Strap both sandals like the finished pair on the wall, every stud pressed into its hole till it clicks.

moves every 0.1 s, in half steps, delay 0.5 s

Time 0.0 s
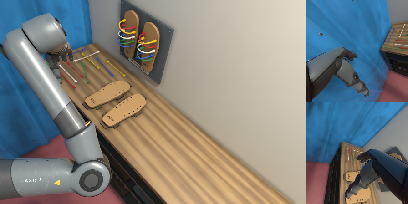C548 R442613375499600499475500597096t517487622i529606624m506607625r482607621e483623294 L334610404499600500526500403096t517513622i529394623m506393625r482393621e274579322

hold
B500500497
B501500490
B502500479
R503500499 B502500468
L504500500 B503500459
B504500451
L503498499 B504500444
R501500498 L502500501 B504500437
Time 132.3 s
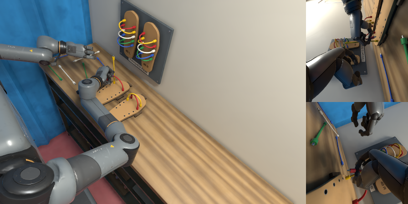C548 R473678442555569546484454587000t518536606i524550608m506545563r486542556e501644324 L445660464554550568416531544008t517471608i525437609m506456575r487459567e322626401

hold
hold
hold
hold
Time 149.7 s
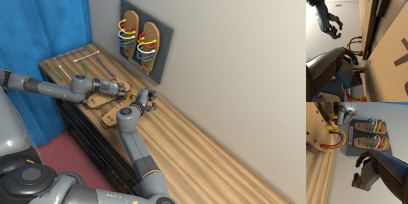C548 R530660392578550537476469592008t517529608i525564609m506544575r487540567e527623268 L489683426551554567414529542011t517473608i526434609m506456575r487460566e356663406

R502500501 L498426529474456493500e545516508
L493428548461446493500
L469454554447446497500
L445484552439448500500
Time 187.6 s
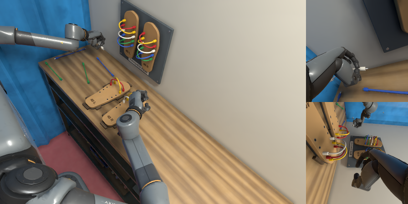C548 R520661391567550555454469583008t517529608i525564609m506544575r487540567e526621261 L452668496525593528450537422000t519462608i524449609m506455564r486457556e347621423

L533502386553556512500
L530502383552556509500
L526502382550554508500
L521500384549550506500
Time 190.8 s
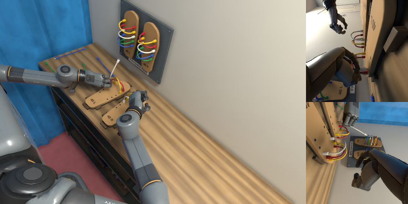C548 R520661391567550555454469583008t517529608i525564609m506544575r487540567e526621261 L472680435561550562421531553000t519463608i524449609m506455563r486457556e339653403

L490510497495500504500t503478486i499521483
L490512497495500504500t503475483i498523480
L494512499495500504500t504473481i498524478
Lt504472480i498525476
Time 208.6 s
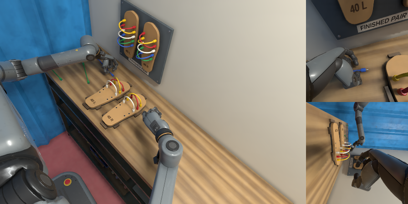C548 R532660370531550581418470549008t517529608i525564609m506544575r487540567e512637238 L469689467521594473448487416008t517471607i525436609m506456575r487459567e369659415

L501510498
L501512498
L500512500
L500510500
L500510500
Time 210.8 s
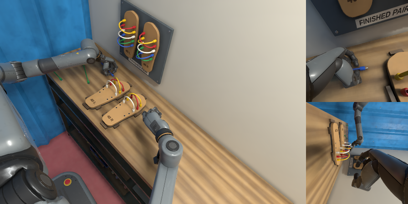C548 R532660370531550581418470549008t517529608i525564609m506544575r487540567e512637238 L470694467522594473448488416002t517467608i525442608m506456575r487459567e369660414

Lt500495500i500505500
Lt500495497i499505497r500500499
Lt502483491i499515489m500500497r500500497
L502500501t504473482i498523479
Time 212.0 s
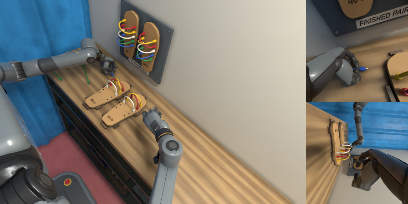C548 R532660371531550581418470549008t517529608i525564609m506544575r487540567e512637238 L469692467521594473448488415000t519462607i524449608m506456570r487459563e368660414

Lr500499498
Lm500499498r500499499
Lr500499499
L500492496502502501500
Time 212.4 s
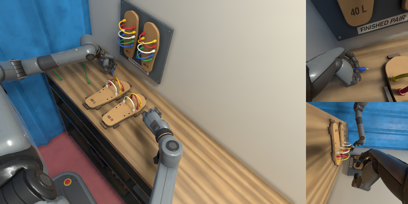C548 R532660370531550581418470549008t517529608i525564609m506544575r487540567e512637238 L470687467522594473448488416000t518463608i524449609m506456567r487459559e369659415

L501478489506508501500
L502460467513520500500
L502446440522532501500
L507440418532546499500
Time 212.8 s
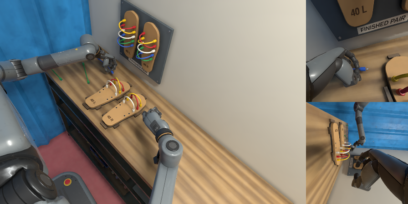C548 R532660370531550581418470549008t517529608i525564609m506544575r487540567e512637238 L470687467521594473448488416000t518463608i524449609m506456564r486458557e369659415

L510444404539554498500t502483490i499516488
L517450396544556498500t503480488i499518486
L522456394548556498500t503478486i498520484
L527462397549554497500t504475484i499522481
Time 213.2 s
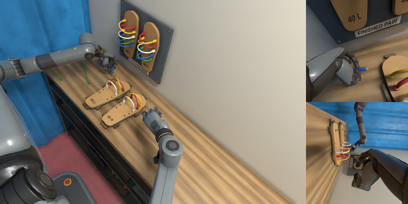C548 R532660371531550581418470549008t517529608i525564609m506544575r487540567e512637238 L470681462518596478439494421000t518463608i524449609m506455563r486457556e365657415

L532470397550552495500t504473481i498524478
L540476399553550494500t504472480i498525477
L548484401555546490500
L558494404555544486500
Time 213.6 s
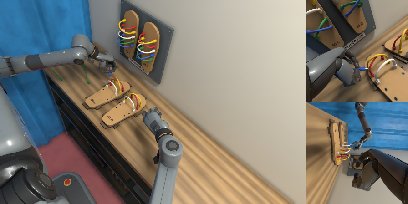C548 R532660370531550581418470549008t517529608i525564609m506544575r487540567e512637238 L473669441515599503413515453000t518463608i524449609m506455563r486457556e359654415

L566504406557542482500
L573516414553536481500
L577526423550532479500
L566526440542524481500
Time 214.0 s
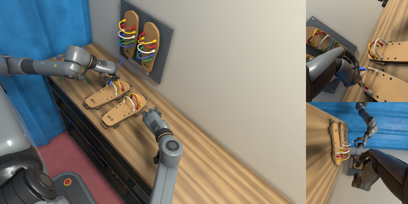C548 R532660370531550581418470549008t517529608i525564609m506544575r487540567e512637238 L481663420526590535404528498000t519462608i524449609m506455563r486457556e362654416

L547522459528516485500
L526514480514508491500
Lt504475482i498523479
L501502503t503478486i499520483m500499499r500499499
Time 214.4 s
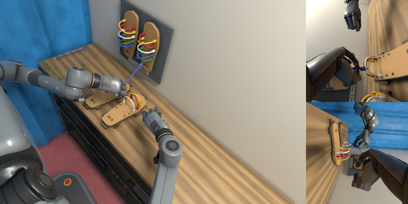C548 R532660370531550581418470549008t517529608i525564609m506544575r487540567e512636238 L496664400550565558413532538000t519462608i524449609m506455563r486457556e373663412

Lt502482489i499517487m500499498r500499498
L500500500500502500500t501486493i499514491r500499499
L500500500t501486492m500501500
Lr500500501
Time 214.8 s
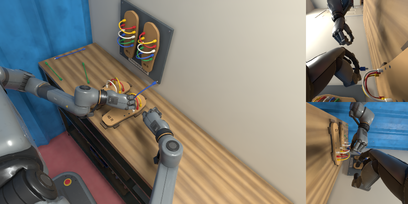C548 R532660370531550581418470549008t517529608i525564609m506544575r487540567e512637238 L506667392561549563421531553000t519462608i524449609m506455563r486457556e377667408

hold
Lm500500501
hold
L500506500
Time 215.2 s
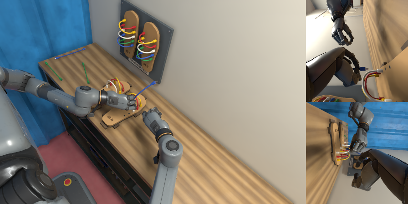C548 R532660370531550581418470549008t517529608i525564609m506544575r487540567e512637238 L506667393561549562421531553000t518462608i524449609m506454562r486456555e377667408

L499518502r500501500
L499534502500498500500
L499546502
L500544500
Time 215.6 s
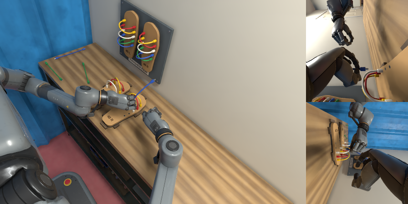C548 R532660370531550581418470549008t517529608i525564609m506544575r487540567e512637238 L506667393561549562421531554000t518463608i524449610m506455563r486456556e377667408

L500528500
L500516500
L499512502
L499510502e498498504
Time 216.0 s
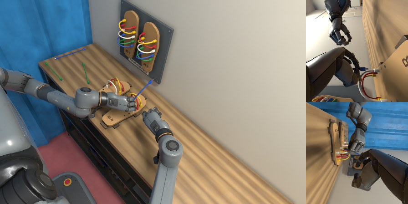C548 R532660370531550581418470549008t517529608i525564609m506544575r487540567e512637238 L506673393561549562421531553000t518463608i524449610m506455563r486457556e375670405

L500508500e498498504
L500506500
L500506500
L498508499499500502500
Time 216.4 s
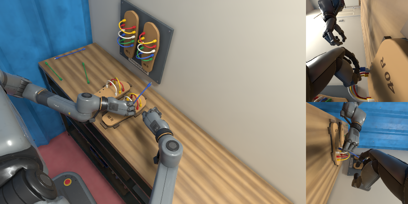C548 R532660370531550581418470549008t517529608i525564609m506544575r487540567e512637238 L506679393561549563421531553000t518463608i524449610m506455563r486457556e374672402

L495508497496500503500t502483490i499516488
L493508496495500504500t503480488i499518485
L490510497494500506500t503478486i498521483
L492514498t504475483i499523480
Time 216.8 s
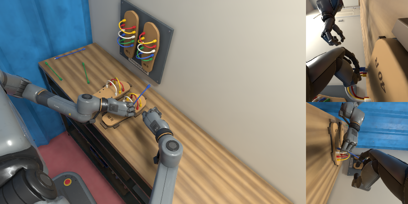C548 R532660370531550581418470549008t517529608i525564609m506544575r487540567e512637238 L506680393561549563421531553000t518463608i524449610m506455563r486457556e374672402

L494514499498500504500t504473481i498525478
Lt505472480i498526477
hold
hold
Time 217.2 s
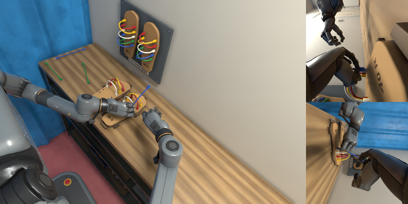C548 R532660370531550581418470549008t517529608i525564609m506544575r487540567e512637238 L505681393560551561420531552000t518462608i524449609m506455563r486457556e373671403

Li498526476
hold
hold
L497516510
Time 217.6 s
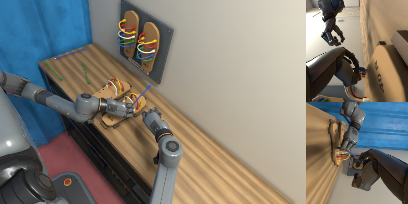C548 R532660370531550581418470549008t517529608i525564609m506544575r487540567e512637238 L504680392560553560420530552000t519462608i524448609m506455563r486457556e373671404

L495518513
L493522512
L495524509
hold
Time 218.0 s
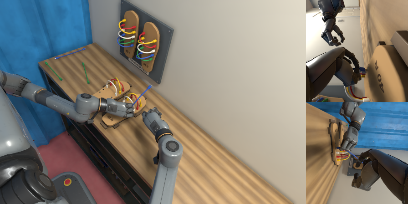C548 R532660370531550581418470549008t517529608i525564609m506544575r487540567e512637238 L504681392560553560420530552000t519462608i524448609m506455563r486457556e373671404

hold
hold
hold
hold
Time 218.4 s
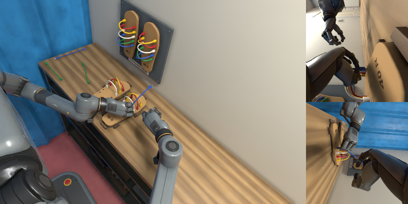C548 R532660370531550581418470549008t517529608i525564609m506544575r487540567e512637238 L504680393560552560421531552000t519461608i524448609m506455563r486457556e372670404

hold
L499520502
L502522501
L502526501
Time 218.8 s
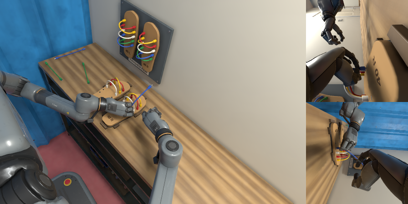C548 R532660370531550581418470549008t517529608i525564609m506544575r487540567e512637238 L504681393560552561420531552000t519461608i524448609m506455563r486457556e372671404

L500526500
hold
L498518504
hold
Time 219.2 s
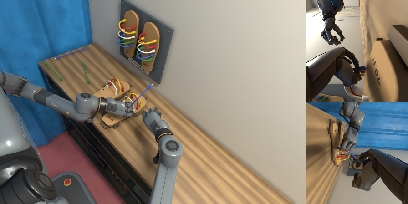C548 R532660370531550581418470549008t517529608i525564609m506544575r487540567e512637238 L504681393560552561420531552000t519461608i524448609m506455563r486457556e372671403

hold
hold
hold
hold
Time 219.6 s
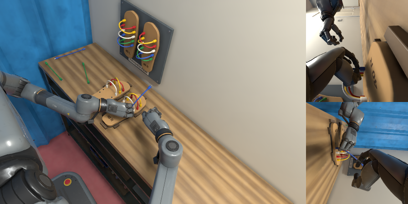C548 R532660370531550581418470549008t517529608i525564609m506544575r487540567e512637238 L504682393560552561420531552000t519461608i524448609m506455563r486457556e372671403

hold
L498508504t503476483i498522480m500500501r500500501
L498500504t501489492i499509491m500501505r500501505
Lt499504498i501493498m500501509r500504507
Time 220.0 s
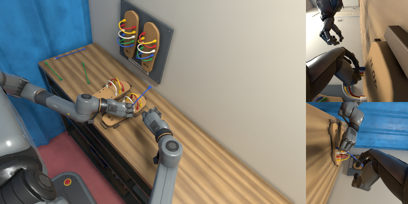C548 R532660370531550581418470549008t517529608i525564609m506544575r487540567e512637238 L504682393560552561420531552000t519461608i524448609m506455563r486457556e372671403

L499500502t499509500i501489500m500499508r500502507
Lt499511501i501488501m500500506r500500506
L500498500i501491502m500500504r500499504
L496498495t499503501i500497501
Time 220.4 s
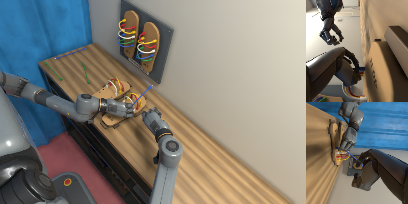C548 R532660370531550581418470549008t517529608i525564609m506544575r487540567e512637238 L504682393559553560420530552000t519462608i524448609m506455564r486457557e373671404

L489496490i500501500
L476492481500498500500t500499500
L466484480497494501500
L460470504494484503500
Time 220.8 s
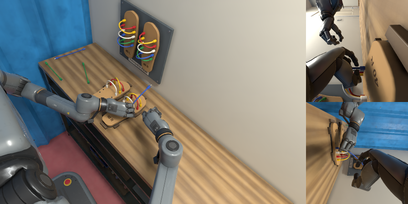C548 R532660370531550581418470549008t517529608i525564609m506544575r487540567e512637238 L504682393559553561420530552008t517470607i525437609m506456573r487460565e372671404

L460460538490472506500
L461452574484458509500
L457448602480448512500e513492514
L444452611474442516500e518492514
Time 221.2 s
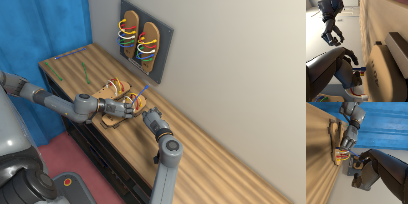C548 R532660371531550581418470549008t517529608i525564609m506544575r487540567e512637238 L500681390558554561419530551009t517471608i525436609m506456575r487459567e369671402

L430460608466440518500e516496508
L412470598458442519500e512500504
L401484588451446519500e504502500
L396504576442452519500e496508486
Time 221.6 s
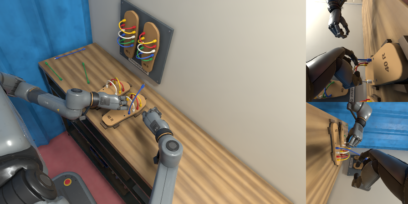C548 R532660370531550581418470549008t517529608i525564609m506544575r487540567e512637238 L491672402539563567408529526008t517471607i525436609m506456575r487459567e368670404

L396522567434456513500e489516474
L406542563430462499500
L415554562430466488500
L427558561438466476500
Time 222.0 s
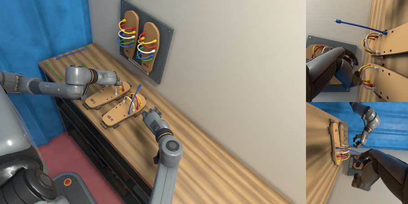C548 R532661370531550581418470549008t517529608i525564609m506544575r487540567e512637238 L473665424502583555404517478008t517471607i525436609m506456575r487459567e370669405

L441558557448466470500
L460558542463474476500
L476552528479484484500
L488540514491492491500
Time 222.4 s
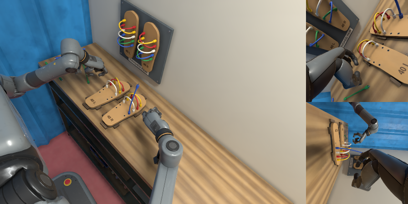C548 R532660370531550581418470549008t517529608i525564609m506544575r487540567e512637238 L451672437489599506415494448008t517471607i525436609m506456575r487459567e366674396

L496526503
L500514500
hold
hold
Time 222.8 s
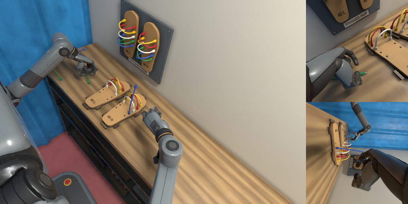C548 R532660371531550581418470549008t517529608i525564609m506544575r487540567e512637238 L440684447510595470425488435008t517471607i525436609m506456575r487459567e364679386

hold
hold
hold
hold
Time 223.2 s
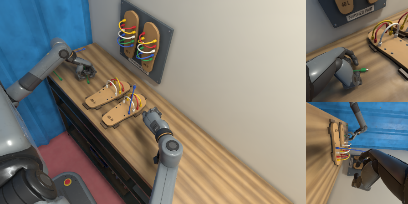C548 R532660370531550581418470549008t517529608i525564609m506544575r487540567e512637238 L439689448513594469426488433008t517471607i525436609m506456575r487459567e363680384

L501502498
L501506498
L501508498
L501510498
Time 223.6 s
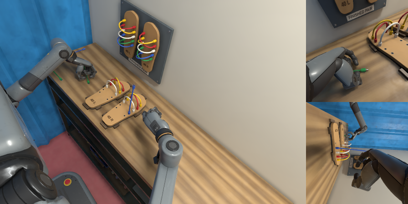C548 R532660370531550581418470549008t517529608i525564609m506544575r487540567e512637238 L439689448513594469426488433008t517471607i525436609m506456575r487459567e363680384

L501512498
L500512500
L500510500
L500510500
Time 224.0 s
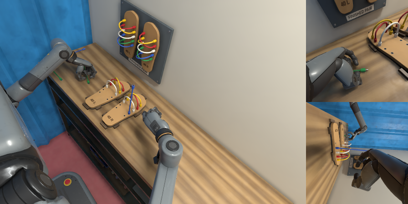C548 R532660370531550581418470549008t517529608i525564609m506544575r487540567e512637238 L440690447513594469426488433008t517471607i525436609m506456575r487459567e363680384

L500512500
L500512500
L500500500
L498498499
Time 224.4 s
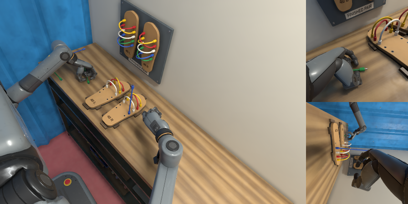C548 R532660370531550581418470549008t517529608i525564609m506544575r487540567e512637238 L440693447513594469426488433008t517471607i525436609m506456575r487459567e363680383

hold
hold
hold
hold
